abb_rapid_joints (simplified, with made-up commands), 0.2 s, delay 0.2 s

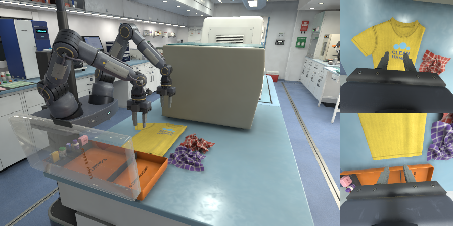R joints 5 46 29 94 -47 60 -42, 490 -98 163, 0 1 -100, 100 -1 0, 40. L joints -26 42 -39 96 7 47 81, 491 231 162, 0 0 -100, 100 0 0, 40. Torso joints 596. Base. Camera 989 -946 579, -35 87 -34, 93 38 2
T_ROB_R: MoveAbsJ [4.5,46.2,28.7,94.1,-46.5,60.3,-42.2], v10, fine, tool0;
T_ROB_R: g_MoveTo 39.7;
T_ROB_L: MoveAbsJ [-26.4,41.9,-39.4,96.5,6.8,47.1,80.6], v10, fine, tool0;
T_ROB_L: g_MoveTo 39.7;
Set_torso [596.1];
Set_base [0.0,0.0,0.0];

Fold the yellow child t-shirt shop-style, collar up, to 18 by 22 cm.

T_ROB_R: MoveAbsJ [4.5,47.0,27.3,97.5,-48.3,56.5,-39.8], v150, fine, tool0;
T_ROB_L: MoveAbsJ [-23.8,42.0,-38.9,99.8,7.1,42.8,78.1], v150, fine, tool0;
Set_base [0.1,-0.1,0.0];
